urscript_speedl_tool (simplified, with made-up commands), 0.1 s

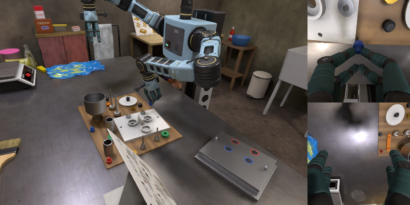R -322 244 1045, 0 100 0, 44 0 -90, 112, tips 19 -66 131, 19 66 131, -19 66 131, -19 -66 131. L 20 506 844, 21 97 14, -54 0 84, 6, tips 18 10 130, 19 -12 130, -19 -6 130, -19 6 130. Base. Camera 578, 2 53 85, 100 -4 0

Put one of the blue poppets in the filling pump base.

right: speedl(in_tool([0.002, 0.004, -0.001, 0.00, 0.00, 0.00]), a=5)
right: rq_move(0)
right: set_thumb([0.000, 0.000, 0.000])
right: set_index([0.000, 0.000, 0.000])
right: set_middle([0.000, 0.000, 0.000])
right: set_ring([0.000, 0.000, 0.000])
left: speedl(in_tool([0.077, -0.207, -0.052, -0.10, -0.01, -0.32]), a=5)
left: rq_move(255)
left: set_thumb([0.000, -0.017, -0.006])
left: set_index([0.000, 0.027, -0.011])
left: set_middle([0.000, 0.027, -0.016])
left: set_ring([0.000, -0.027, -0.016])
set_base([0.000, 0.000, 0.00])
